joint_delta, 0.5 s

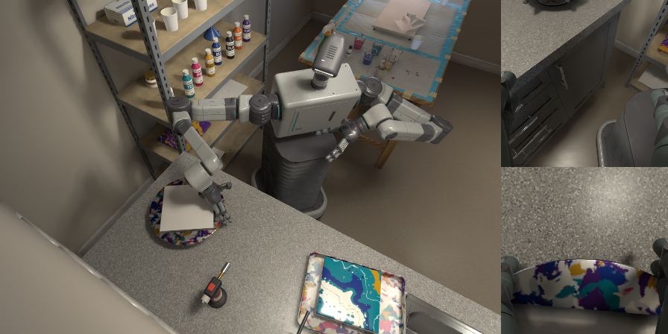R joints 96 104 -71 122 115 -91 21, 421 -489 968, 3 32 -95, 100 -2 2, 126, tips 0 -75 145, 12 74 147, -12 75 146. L joints 81 49 -54 137 -78 58 -103, 309 -35 1084, -4 -83 -56, -99 9 -7, 126, tips 0 75 146, 12 -74 147, -12 -74 147. Torso joints 173. Camera 1010 -521 2035, -57 14 -81, 24 97 0

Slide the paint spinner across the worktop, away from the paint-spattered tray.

R506493517510511489520498t500506503i500500500m500494503 L500501501501500500500500t500499500i500500500m500500500
